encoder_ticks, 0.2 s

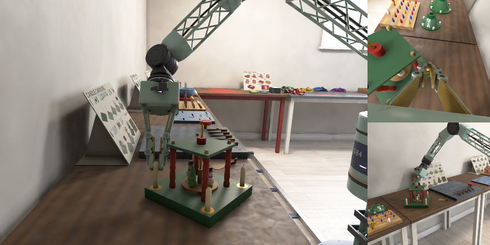R joints -7 57 78 48 51 -115, 961 312 99, 2 58 -81, 100 -2 0, 13. Torso joints 149. Camera 917 1035 381, -4 -97 -22, -100 3 3
1968,2695,2937,2599,2623,737,13,149

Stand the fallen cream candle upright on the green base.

1968,2697,2937,2601,2621,734,7,149
